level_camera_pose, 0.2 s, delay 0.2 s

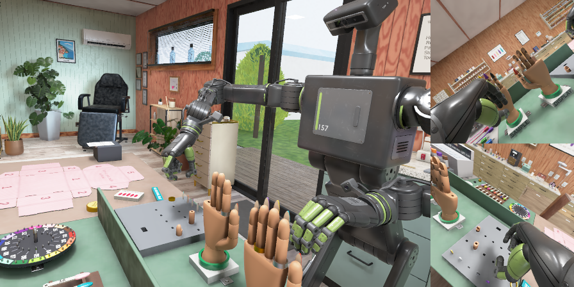R -79 279 767, 17 97 -19, -73 -1 -69, 18, tips 17 24 107, 17 70 107, 6 43 74, -10 40 66, -21 39 60. L 173 278 466, -63 75 -20, 71 66 24, 8, tips 15 -36 124, 21 -58 125, 4 -58 125, -12 -58 122, -28 -60 109. Camera 1218, 1 21 98, 100 -6 0
R480570442517597481427499431018t500500500i500500500m500500500r500500500l500500500 L543569367437575480571566524008t500500500i500500500m500500500r500500500l500500500

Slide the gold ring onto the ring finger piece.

R472581459523594476431498428019l501500500 L543570367437575480571566524008m500500501
